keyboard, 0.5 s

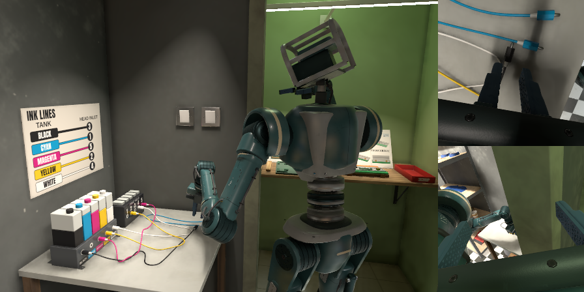R 323 6 1389, -89 14 -44, -45 0 90, 110. L -80 495 1152, -15 96 22, 95 20 -23, 24. Base. Camera 570, 0 18 98, 100 -1 0

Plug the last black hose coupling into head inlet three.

L> a13 f34 w2 i1 e4 l8
